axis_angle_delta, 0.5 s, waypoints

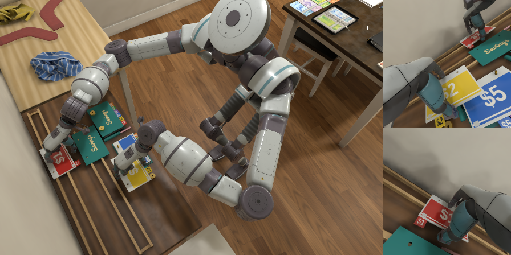R 945 -206 40, 11 0 -99, 99 -3 11, 54, tips 22 7 153, 21 108 155, 9 54 93. L 741 52 71, 1 0 -100, -100 7 -1, 68, tips 21 3 153, 22 -116 155, 9 -56 79. Camera 874 633 1218, -34 -43 -83, -80 60 1

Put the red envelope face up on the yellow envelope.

right position: 2.3 -0.2 0.3; rotation: 0.03 1.00 0.01 5.9; gripper: 5.5; thumb: 0.0 0.0 0.0; index: 0.0 0.1 0.0; middle: 0.0 0.0 0.0
left position: -5.2 -9.3 -0.6; rotation: 0.07 0.04 1.00 0.5; gripper: 5.3; thumb: 0.0 -1.5 0.2; index: 0.1 1.4 0.1; middle: 0.0 0.1 0.1
